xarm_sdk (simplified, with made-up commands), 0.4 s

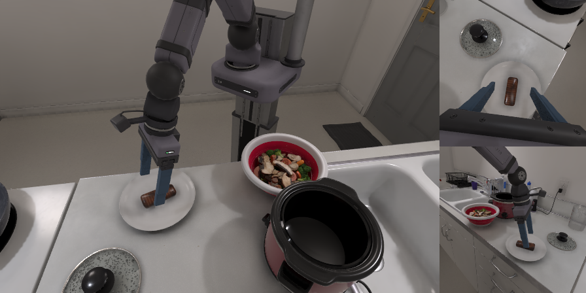R 595 86 69, 29 -11 -95, -37 -93 -1, 99. Camera 776 443 537, -58 -44 -68, -60 80 -1
arm.set_servo_cartesian([595.3, 86.0, 68.7, -179.6, -17.9, -21.5])
arm.set_gripper_position(655)

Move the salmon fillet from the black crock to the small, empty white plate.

arm.set_servo_cartesian([572.5, 80.7, 139.1, -166.0, -24.9, -24.6])
arm.set_gripper_position(848)
